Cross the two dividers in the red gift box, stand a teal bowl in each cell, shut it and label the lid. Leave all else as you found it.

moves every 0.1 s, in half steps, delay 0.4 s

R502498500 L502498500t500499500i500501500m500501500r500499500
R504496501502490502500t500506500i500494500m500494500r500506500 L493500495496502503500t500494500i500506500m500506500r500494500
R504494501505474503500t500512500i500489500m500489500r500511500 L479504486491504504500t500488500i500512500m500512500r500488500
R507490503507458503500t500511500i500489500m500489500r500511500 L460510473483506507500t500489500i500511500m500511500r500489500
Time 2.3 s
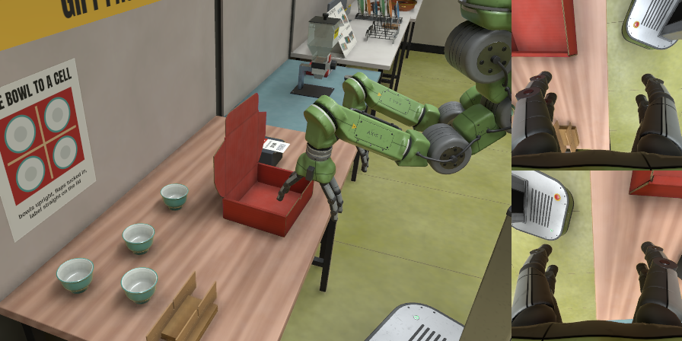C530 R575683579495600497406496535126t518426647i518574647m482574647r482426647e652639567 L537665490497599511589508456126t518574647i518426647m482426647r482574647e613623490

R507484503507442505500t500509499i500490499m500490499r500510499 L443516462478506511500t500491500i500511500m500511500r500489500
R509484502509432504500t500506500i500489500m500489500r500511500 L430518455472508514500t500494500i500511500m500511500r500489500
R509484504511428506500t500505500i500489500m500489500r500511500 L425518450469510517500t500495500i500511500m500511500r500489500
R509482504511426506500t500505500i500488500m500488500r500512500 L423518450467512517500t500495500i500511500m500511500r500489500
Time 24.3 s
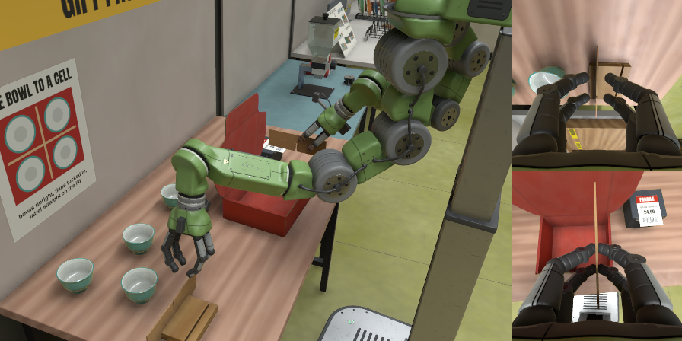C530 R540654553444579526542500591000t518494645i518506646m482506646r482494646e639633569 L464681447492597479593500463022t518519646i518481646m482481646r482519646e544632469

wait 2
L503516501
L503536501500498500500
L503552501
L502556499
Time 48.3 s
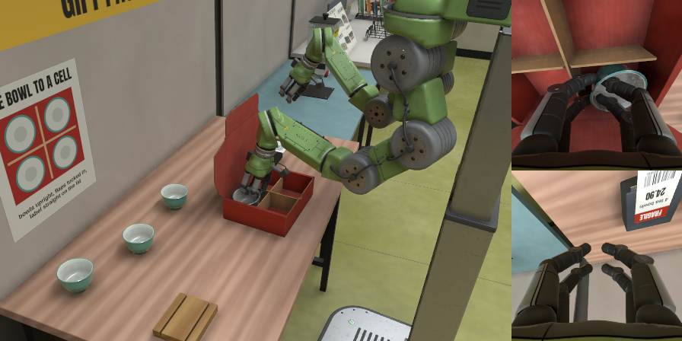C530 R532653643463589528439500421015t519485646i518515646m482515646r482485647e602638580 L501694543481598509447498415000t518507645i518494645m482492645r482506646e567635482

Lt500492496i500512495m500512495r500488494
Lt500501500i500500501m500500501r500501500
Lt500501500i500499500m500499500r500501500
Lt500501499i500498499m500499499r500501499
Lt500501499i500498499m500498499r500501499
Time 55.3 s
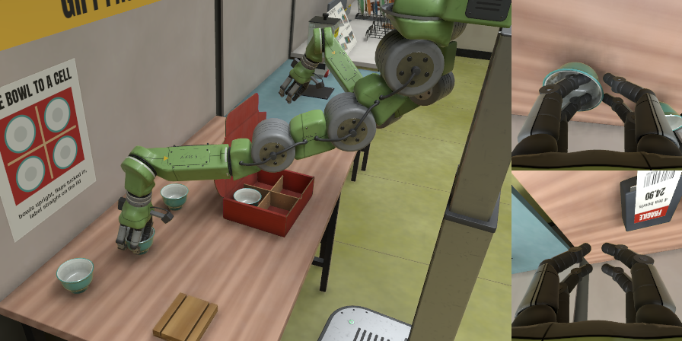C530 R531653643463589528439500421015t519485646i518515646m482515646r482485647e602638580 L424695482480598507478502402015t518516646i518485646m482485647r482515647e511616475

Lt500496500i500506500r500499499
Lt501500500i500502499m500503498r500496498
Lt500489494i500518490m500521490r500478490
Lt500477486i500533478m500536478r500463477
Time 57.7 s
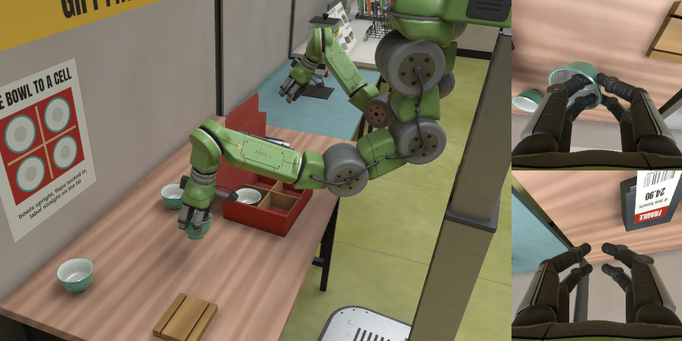C530 R531653643463589528439500421015t519485646i518515646m482515646r482485647e602637580 L466675478480598507477502403000t519505644i518493646m482493646r482507646e554630473

L551490600
L550490600
L549490603502502499500
L549492603502504499500
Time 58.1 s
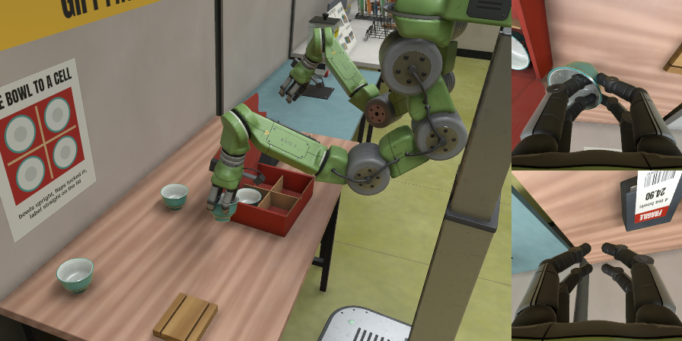C530 R531653643463589528439500421015t519485646i518515646m482515646r482485647e602637580 L481672495480598507475502403000t519505644i518493646m482493646r482507646e567630475

L549490603
L548490601502502499500
L549490603
L549490603502504499500e482494539
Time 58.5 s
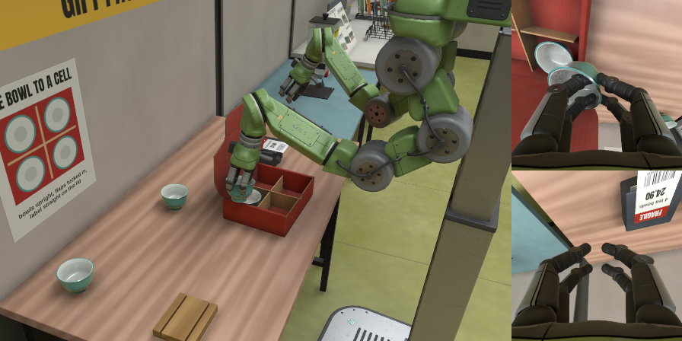C530 R531653643463589528439500421015t519485646i518515646m482515646r482485647e602637580 L491670516480598507474502404000t519505644i518493646m482493646r482507646e570628476

L546494598t499475484i501542466m501542467r501457467e481496541
Re498500501 L540512583e488502536
L531530563
L518540531
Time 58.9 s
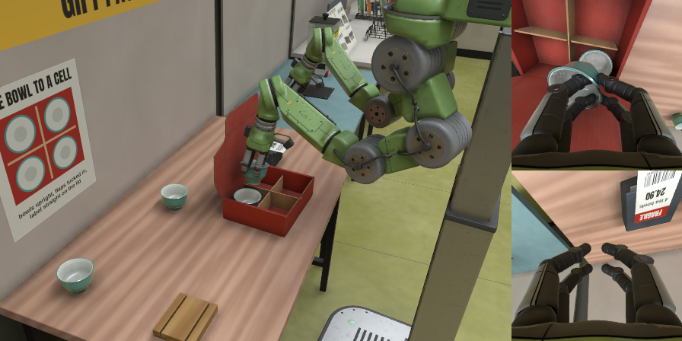C530 R531653643463589528439500421015t519485646i518515646m482515646r482485647e602637580 L501668537480598507472501404000t519505644i518493646m482493646r482507646e567626481

L509538509
L502524499
hold
hold
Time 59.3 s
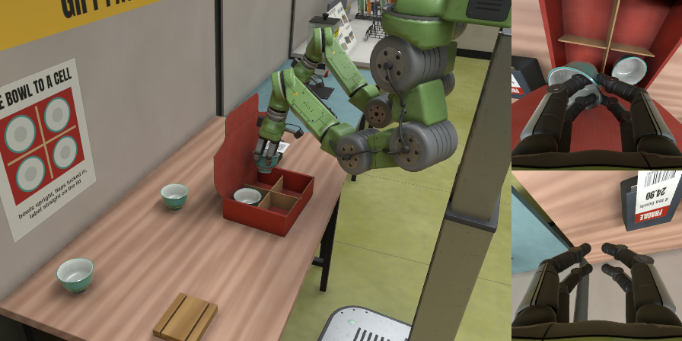C530 R531653643463589528439500421015t519485646i518515646m482515646r482485647e602638580 L509671555480598507471501404000t519506644i518493646m482493646r482507646e565626489

L501498497
hold
hold
hold
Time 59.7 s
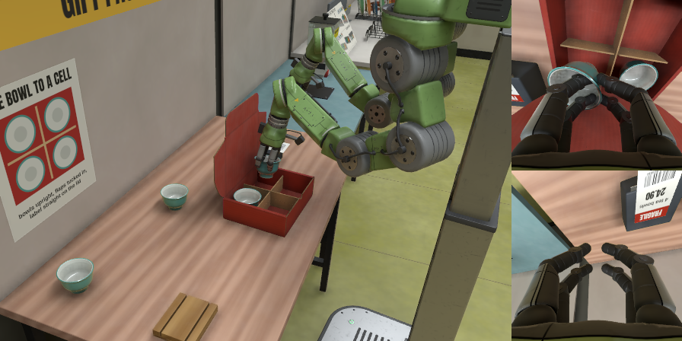C530 R532653643463589528439500421015t519485646i518515646m482515646r482485647e602638580 L510676556481598508471502404000t519506644i518493646m482493646r482507646e565628489

L500498496
hold
Li501543465m501542467r501457467
hold
Li501542465m501542467r501457467
L497508499i501542466m501542467r501457467
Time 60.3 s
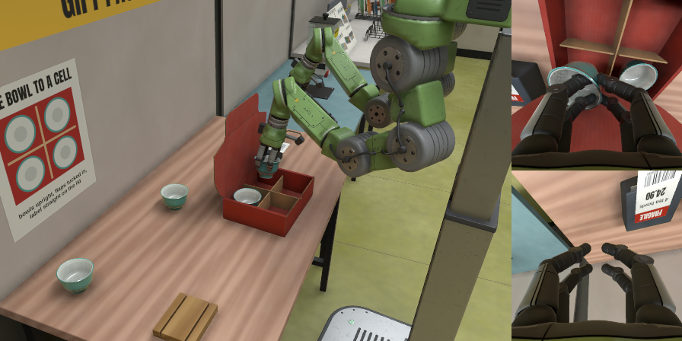C530 R531653643463589528439500421015t519485646i518515646m482515646r482485647e602638580 L510676556481598508471502404000t519506644i518493646m482493646r482507646e565628489

L492526501
L489542500i501542465m501542467r501458467
L491554500
L494554501i501542465m501542467r501458467
L499548498i501542466m501542467r501458468
L501538497t499475485i501542466m501542467r501458468
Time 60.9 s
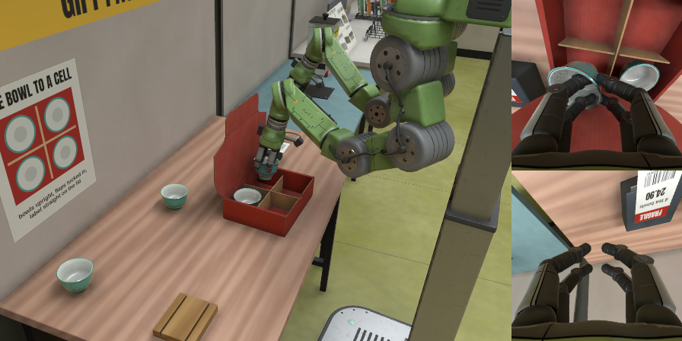C530 R532653643463589528439500421015t519485646i518515646m482515646r482485647e602638580 L509679557481598508471502404000t519506644i518493646m482493646r482507646e565629489

L503528497i501543465m501542467r501458468
L502516499i501543465m501542467r501458468
L504510498i501543465m501542467r501457468
Lt499475484i501543465m501542467r501457467
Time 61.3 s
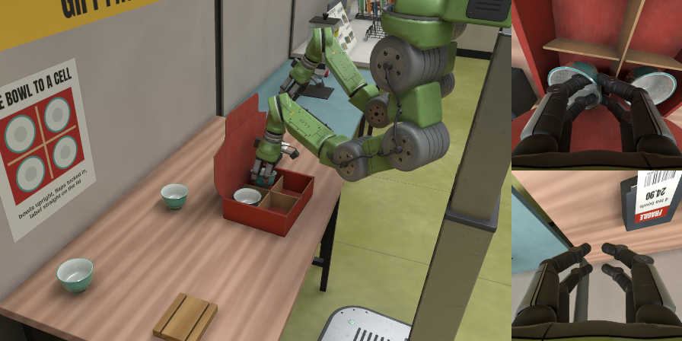C530 R531653643463589528439500421015t519485646i518515646m482515646r482485647e602638580 L507690557481598508471502404000t519506644i518493646m482493646r482507646e564632489

Li501542465m501541467r501457467
Li501542465m501541468r501457467
R510498507500502500500 Lt499487493i501525486m501524487r501475487
R526498519500506500500 Lt500499500i500501500m500501500r500499500
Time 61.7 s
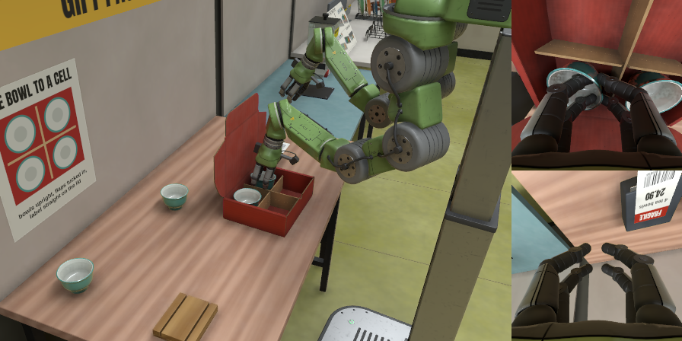C530 R532653643463589528439500421015t519485646i518515646m482515646r482485647e602638580 L507693557480598509471503404000t519506645i518493646m482493646r482508646e564633489

R548498538500510500500 Lt500501500i500499500m500499500r500501500
R566498554500514500500 Lt500501500i500499500m500499500
R576498562503516501500 L503490497t500501499i500499499m500499499r500501499
R579498563503516501500 L501470497t500502499i500498499m500498499r500502499
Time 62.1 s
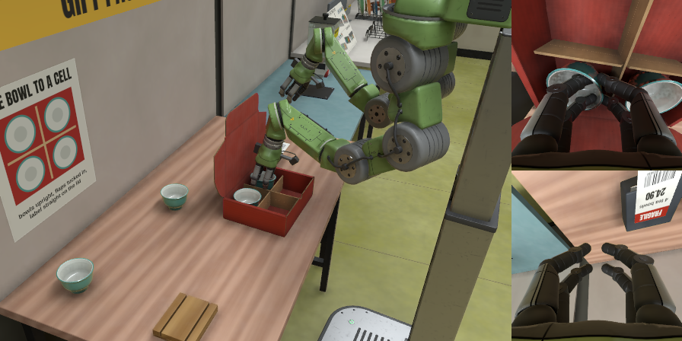C530 R532653644464589529438500421015t519485646i518515646m482515646r482485647e602638580 L507693557480598509471503404000t519506645i518493646m482493646r482508647e564633489

R568498555502516499500 L501452497t500504499i500497499m500496499r500503499
R550498539500512500500 L503442497i500497500m500496500r500503500
R532498523500508500500 L519442485501508502500t500502500m500498500
R515498509 L544448467506520508500t500500501i500498501m500498501r500502501
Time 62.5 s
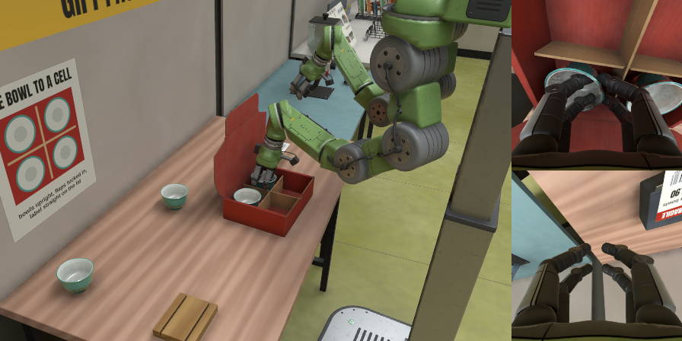C530 R544653654466588532432500427015t519485646i518515646m482515646r482485647e605638582 L507693557481598508471502404002t519509645i518490646m482491647r482510647e565633489

L569458449508532514500t500500501r500502500
R502496495502500499500 L583464436511542519500t500501501i500498500
L587468430510548522500t500502501m500499500
L585472431510548522500i500499500m500499500
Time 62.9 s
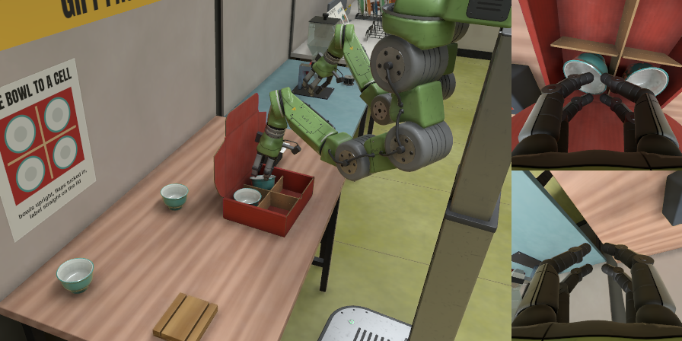C530 R555653664468588534426499433015t519485646i518515646m482515646r482485647e608638585 L508682556480598509469502405009t519512644i518487646m482487646r482513646e566630488

R499500498 L571478444511542519500
L554484458508532514500
L532490474504520509500
L514496487
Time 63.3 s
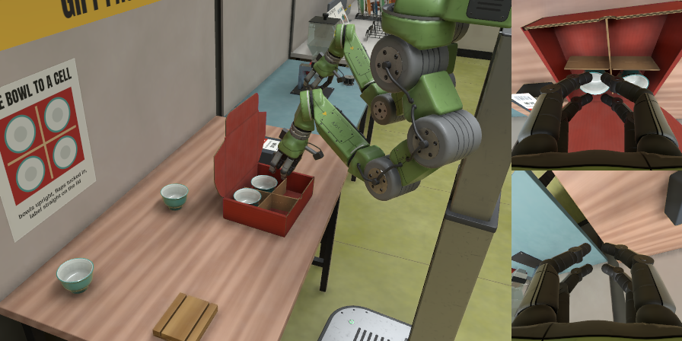C530 R556653664469588535425500433015t519485646i518515646m482515646r482485647e608638585 L524674545472593523444503417012t519513646i518486646m482486647r482515646e580631466

L505498496
hold
hold
B501503499
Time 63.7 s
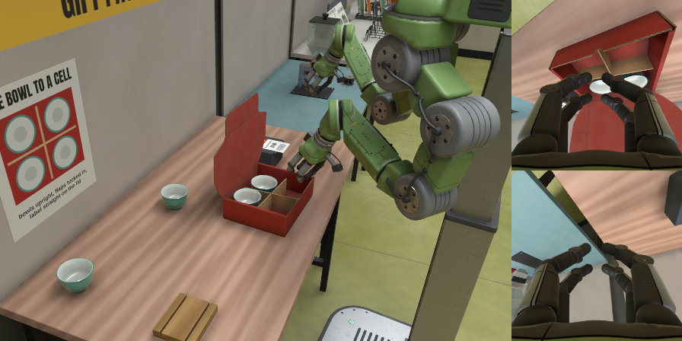C530 R556653664469588535425500434015t519485646i518515646m482515646r482485647e608638585 L535670536469588535426500433013t519514646i518485646m482485647r482515646e589628447

B502511498
B504523495
B506534493
B508545491
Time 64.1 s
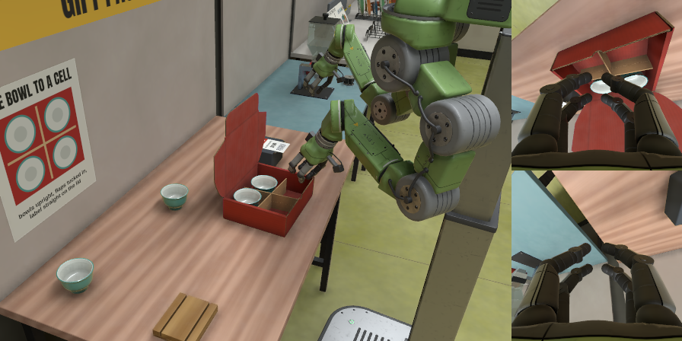C530 R556653664469588535425500433015t519485646i518515646m482515646r482485647e608638585 L536670536469588535425500434013t519514646i518485646m482485647r482515646e590627446

B510553489
B511560487
B512563487
L501500502 B511564487
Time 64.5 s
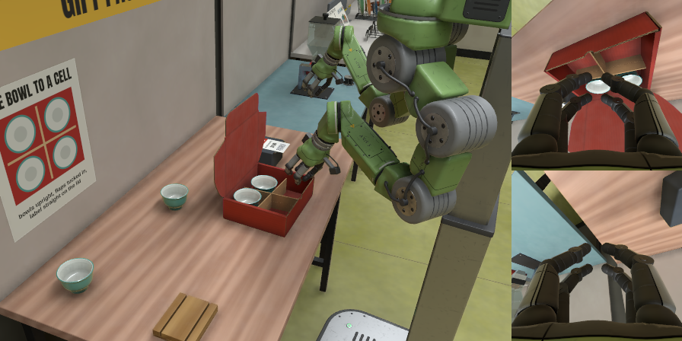C530 R553653659469588535424499434015t519485646i518515646m482515646r482485647e604638578 L532670531469588535424499434013t519514646i518485646m482485647r482515646e584627440

B511562487
B511558487
B510552489
B508544491
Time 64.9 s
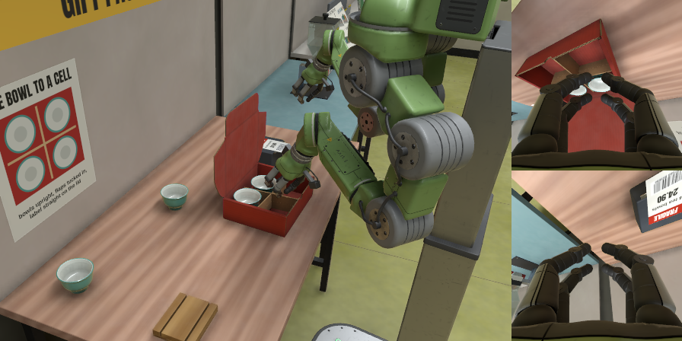C530 R543653640470588537422500437015t519485646i518515646m482515646r482485647e591638559 L517670513471588536422500437013t519514646i518485646m482485647r482515646e566627421

B506534493
B504523495
B502511497
hold
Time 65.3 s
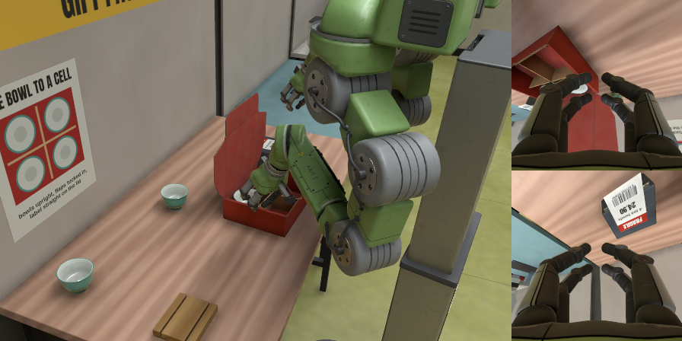C530 R532652623472588538420500440015t519485646i518515646m482515646r482485647e577638541 L501670497472588538420500440013t519514646i518485646m482485647r482515646e548627404

hold
hold
hold
hold
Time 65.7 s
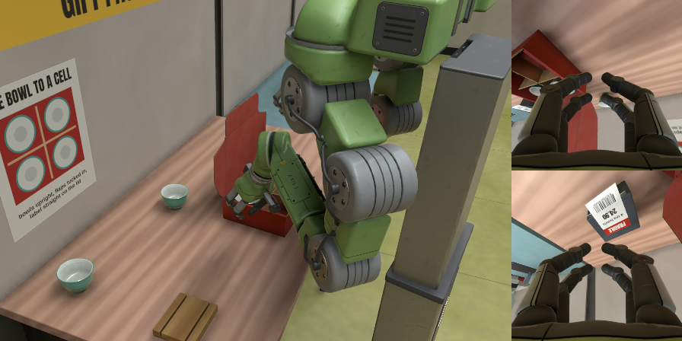C530 R527652616473588538419501441015t519485646i518515646m482515646r482485647e571638533 L494670490473588538419500441013t519514646i518485646m482485647r482515646e539627396

hold
hold
hold
hold
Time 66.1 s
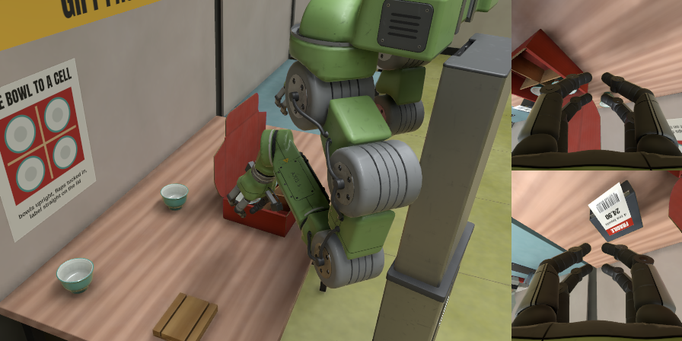C530 R528653617472588538419500441015t519485646i518515646m482515646r482485647e572638533 L495670492472588538419500441013t519514646i518485646m482485647r482515646e540627397

L485496511499500498500
Re500498500 L464496521498498497500e495528551
Re500496500 L436492525495498496500e487542577
L414490524494498497500e477532589
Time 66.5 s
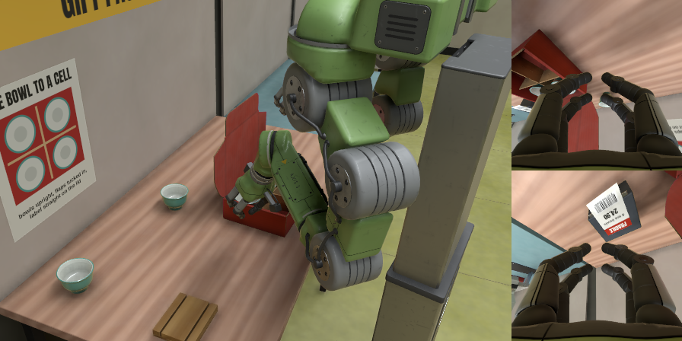C530 R527653616472588538419500441015t519485646i518515646m482515646r482485647e571638533 L495670491473588538419500441013t519514646i518485646m482485647r482515646e540627396

L402488522493498495500e463514593
L399488521494496494500e450502589
L398488519494496494500e441498582
L399490521494496494500e430494579
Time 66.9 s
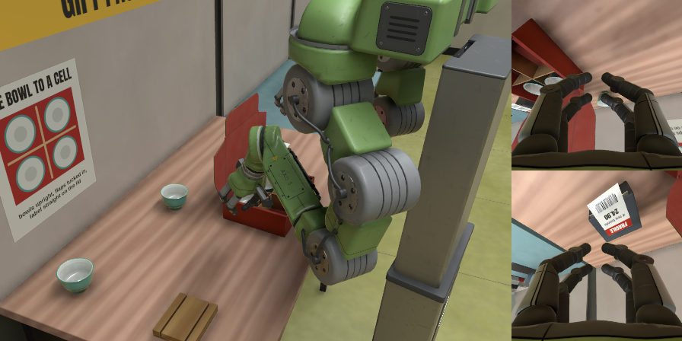C530 R528653617472588538419500441015t519485646i518515646m482515646r482485647e572637532 L488670495474589536420501441013t519514646i518485646m482485647r482515646e539632406

L401496529493496495500
L407502542492496493500
L417512557492496493500
L428520571492496493500
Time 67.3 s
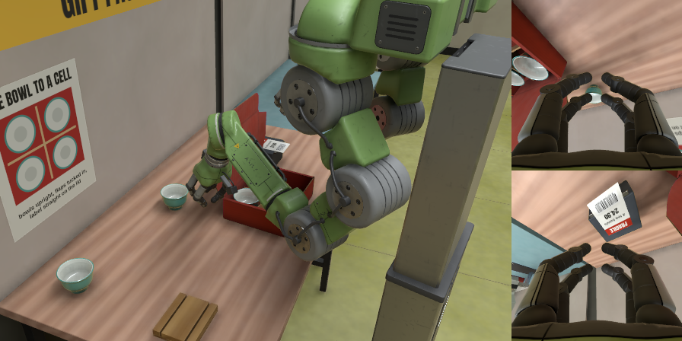C530 R528653617472588538419500441015t519485646i518515646m482515646r482485647e572637532 L467668500478592532421502439013t519514646i518485646m482485647r482515646e529634424

L443530581493496495500
L456534588493496495500
L471536586495496496500
L482534582495498496500
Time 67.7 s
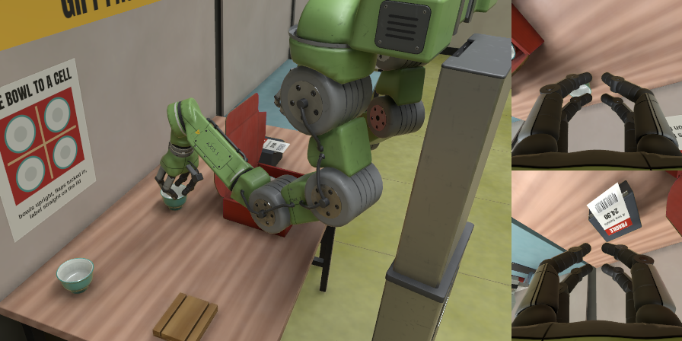C530 R527653617472588538419500441015t519485646i518515646m482515646r482485647e572637532 L447668508482595525422502437013t519514646i518485646m482485647r482515646e512630441

L490530563496498498500
L497520543
L500512521
hold
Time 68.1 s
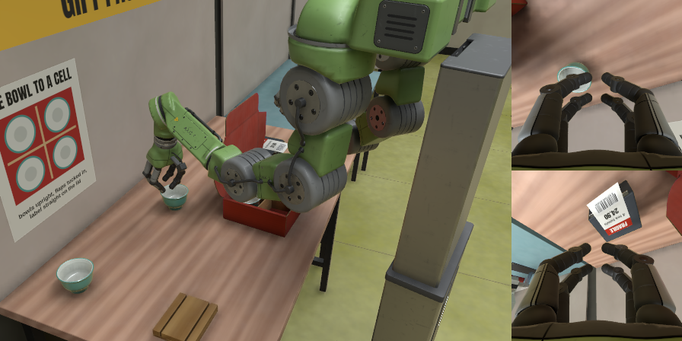C530 R527653617472588538419500441015t519485646i518515646m482515646r482485647e572637532 L436675526487597519424503435013t519514646i518485646m482485647r482515646e498624458

hold
hold
L503518501t500504500i500497500m500497500r500503500
L502540503t500505500i500496500m500496500r500504500
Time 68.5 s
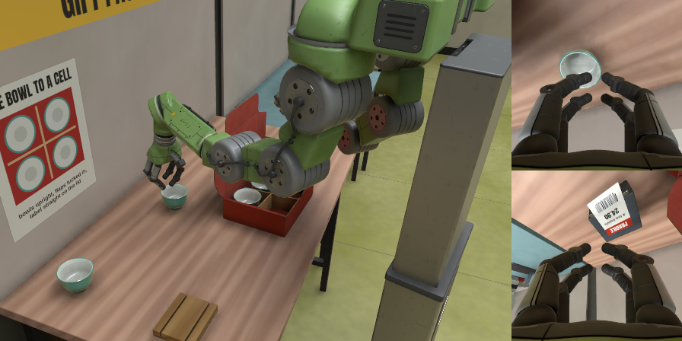C530 R528653617472588538419500441015t519485646i518515646m482515646r482485647e572637532 L435680536488598517425502434013t519514646i518485646m482485647r482515646e493620466

L502554503m500496500
L501554502
L502548499502500499500
L502538496
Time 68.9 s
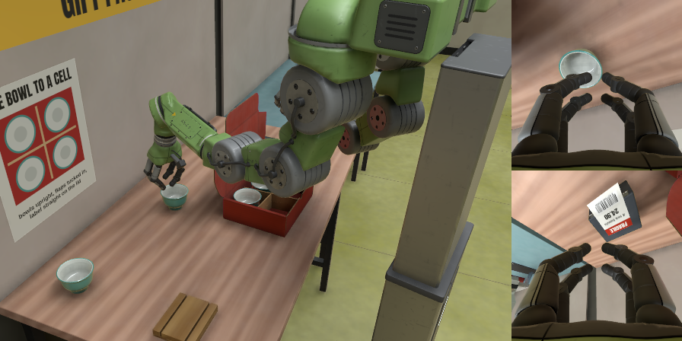C530 R528653617472588538419500441015t519485646i518515646m482515646r482485647e572637532 L435681536488598517425502434015t519515646i518485646m482485647r482516646e493620466

L501520497
hold
L501498497
hold
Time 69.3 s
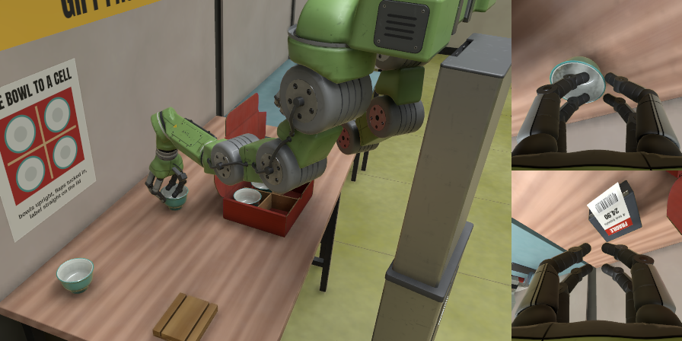C530 R528653617472588538419500441015t519485646i518515646m482515646r482485647e572637532 L435693537488598517425503434022t519519646i518481646m482481647r482519646e492622467

R503498498t500497500i500503500m500503500r500497499 Lt500498501i500502500m500503500r500498500
R520498495500504500500t500496500i500504500m500504500r500496499 Lt500496501i500505500m500505500r500495500
R541498495500508500500r500496500 Lt500496500m500505500
R567498492500512500500 Lt500494500i500505500m500505500r500495500
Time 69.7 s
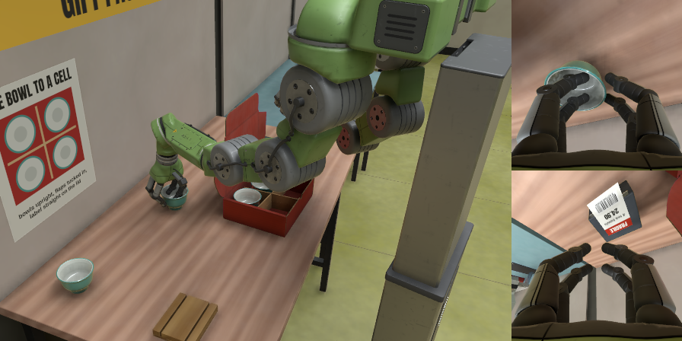C530 R528653617472588538419500441015t519485646i518515646m482515646r482485647e572637532 L435695537488598518425503434022t519519646i518481646m482481647r482519646e492623467

R586498492500514500500 Lt500494500i500505500m500505500r500495500
R598498490500516500500 Lt500495500i500505500m500505500r500495500
R601498490500518500500 Lt500494500i500505500m500505500r500495500
R602498492500518500500 Lt500494500i500505500m500506500r500495500
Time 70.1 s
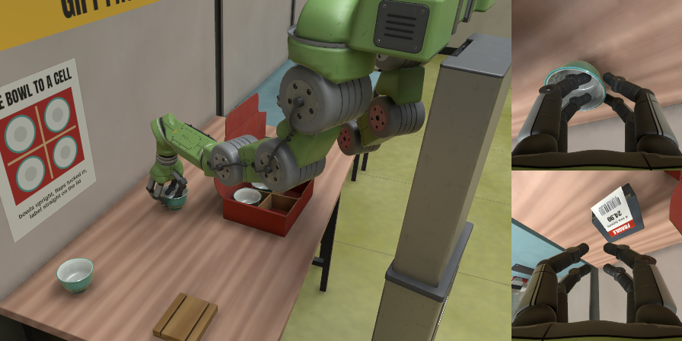C530 R532653617473588539417500443022t519481646i518518646m482518646r482482646e573637531 L435695537488598518425503434015t519516647i518485646m482485647r482515646e492623467

R602500492499518498500 Lt500500499i500500499m500501500r500498500
R603500491501518497500 Lt500488493i500519490m500518490r500483491
R601500490501518497500 Lt499476486i500534478m500533478r500467479
R596498491499518498500 Lt499469479i500543468m500543467r500458467
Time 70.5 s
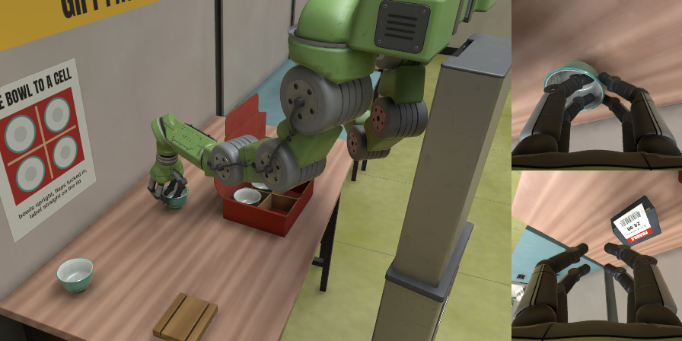C530 R551653615477588542412499453023t519481646i518519646m482519646r482481647e579639525 L435695537488598518425503434004t519510647i518490647m482490647r482510647e492623467

R588498493499516498500 L501496497m500541468
R570498494500514500500 L501486497t499471481m500541468
R548500495500510500500 L500472496t499472481i500542469
R523498496 L499452487498498501500t499473482r500460470
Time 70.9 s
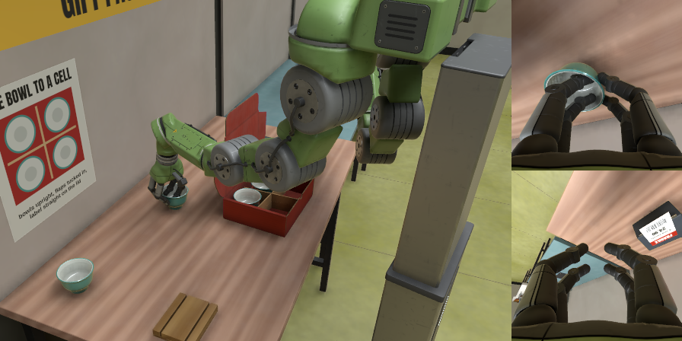C530 R572653614483588544407500464023t519481646i518519646m482519646r482481647e583639521 L435695537488598518425503434000t519507646i518491646m482492646r482508646e492623467

R507498496 L497438471
L497442439500494500500
L496456410500492500500
L497466391500490500500
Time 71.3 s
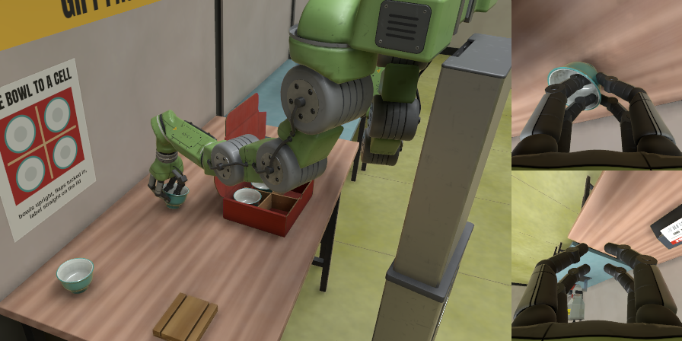C530 R587653613487588545404499474023t519481646i518519646m482519646r482481647e585639521 L435692537489598518425503434000t519505645i518491646m482493646r482506645e492622467

L501468386500488500500
L519470390499486498500i500543467r500462471
L540472396499486498500e554522434
L564474410499488498500e567522436
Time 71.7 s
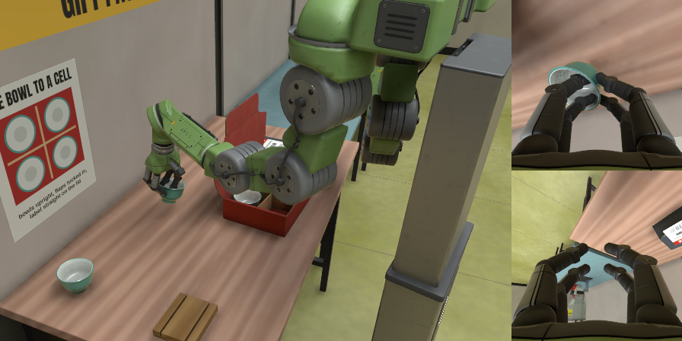C530 R588653613487588545403500474023t519481646i518519646m482519646r482481647e585639521 L434682526487598517427502431000t519505645i518491646m482493646r482506645e496624459

L584474426499488498500
L599476443499488498500
L608480459499488498500
R502498499 L614484481499488498500
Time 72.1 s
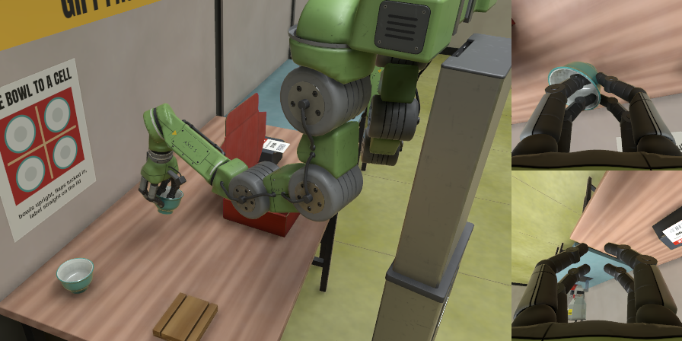C530 R588653613488588545403500474023t519481646i518519646m482519646r482481647e585639521 L438675503486598516434503425000t519505645i518491646m482493646r482506645e505628444

L616486500499486498500
L611488521499486498500
L607490538499488498500
L603492554501488497500
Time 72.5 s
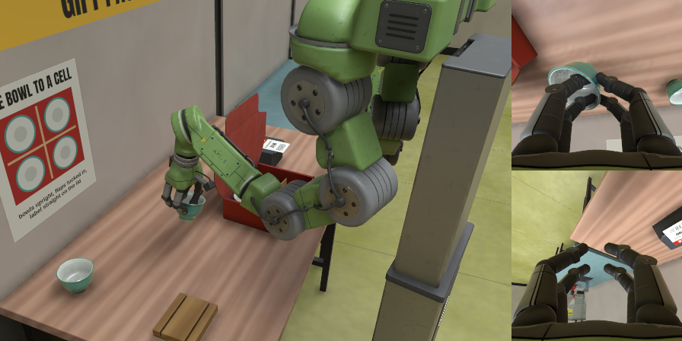C530 R588653613487588545403500474023t519481646i518519646m482519646r482481647e585639521 L457670491484598515440503420000t519505645i518491646m482493646r482506645e521630431

L598494566501488497500
L590496575501488497500t499474483i500543466m500541467r500462472
L585498583502488499500
L582498587502490499500
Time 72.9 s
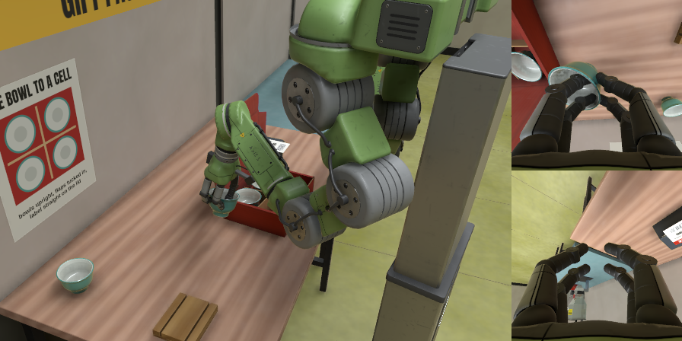C530 R588653613488588545403500474023t519481646i518519646m482519646r482481647e585639521 L480668495482598513448502414000t519505645i518491646m482493646r482506645e529628424

L579496589502490499500
L577496590501490497500e504488583
L577498590501490497500e510486586
L577498590503490498500e516482588
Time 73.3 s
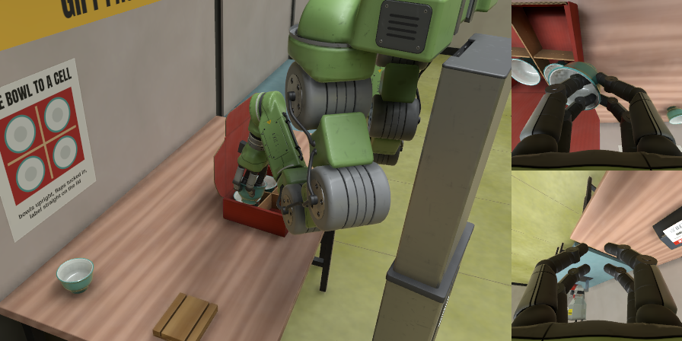C530 R588653613488588545403500474023t519481646i518519646m482519646r482481647e585639521 L498667510482598511456502410000t519505645i518491646m482493646r482506645e527625430

L575500586503490498500e521478585
Re500498500 L565514573503490498500e521488573
L553532555502492499500
L531542530
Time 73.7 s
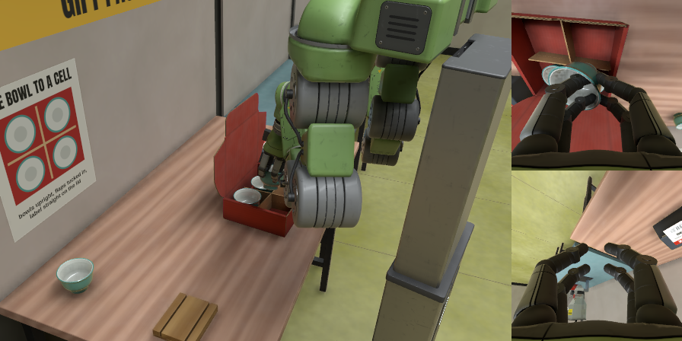C530 R588653613488588545403500474023t519481646i518519646m482519646r482481647e585639521 L514667528481598509463501407000t519505645i518491646m482493646r482506645e528622447

L513540511
L502526499t499475484i500544465r500463473
hold
hold
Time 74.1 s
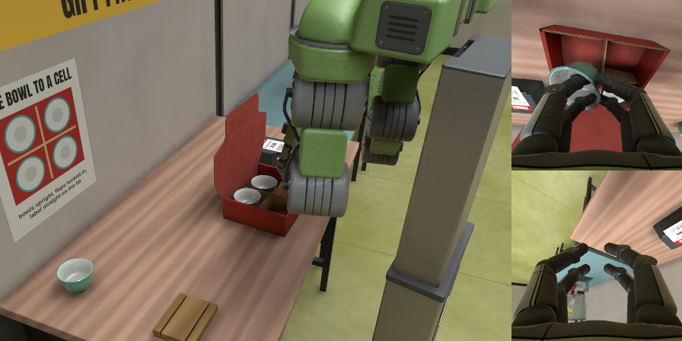C530 R588653613488588545403500474023t519481646i518519646m482519646r482481647e585639521 L527671544480598508470501405000t519505645i518491646m482493646r482506645e532619463

hold
L502518499
L502536499
L501552497
